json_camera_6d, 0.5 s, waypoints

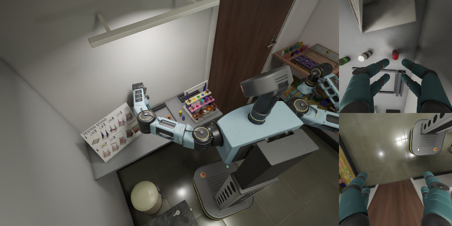R 773 -82 1030, 7 58 81, -96 27 -10, 112, tips 19 -66 131, 19 66 131, -19 66 131, -19 -66 131. L -175 -25 1242, 8 58 81, -53 -67 53, 24, tips 19 20 131, 19 -20 131, -19 -20 131, -19 20 131. Base. Camera 1061, -8 -58 -81
{"right": {"position": [0.773, -0.082, 1.030], "rotation": [0.276, 0.767, -0.579, -0.958, 0.266, -0.104], "gripper": 0.112, "thumb": [0.019, -0.066, 0.131], "index": [0.019, 0.066, 0.131], "middle": [-0.019, 0.066, 0.131], "ring": [-0.019, -0.066, 0.131]}, "left": {"position": [-0.175, -0.025, 1.242], "rotation": [-0.847, 0.466, -0.254, -0.525, -0.667, 0.529], "gripper": 0.024, "thumb": [0.019, 0.020, 0.131], "index": [0.019, -0.020, 0.131], "middle": [-0.019, -0.020, 0.131], "ring": [-0.019, 0.020, 0.131]}, "base": [0.000, 0.000, 0.000]}

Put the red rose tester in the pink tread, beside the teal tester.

{"right": {"position": [0.773, -0.082, 1.030], "rotation": [0.276, 0.767, -0.579, -0.958, 0.266, -0.104], "gripper": 0.112, "thumb": [0.019, -0.066, 0.131], "index": [0.019, 0.066, 0.131], "middle": [-0.019, 0.066, 0.131], "ring": [-0.019, -0.066, 0.131]}, "left": {"position": [-0.172, -0.004, 1.269], "rotation": [-0.847, 0.466, -0.254, -0.525, -0.661, 0.537], "gripper": 0.024, "thumb": [0.019, 0.020, 0.131], "index": [0.019, -0.021, 0.131], "middle": [-0.019, -0.020, 0.131], "ring": [-0.019, 0.020, 0.131]}, "base": [0.000, 0.000, 0.000]}
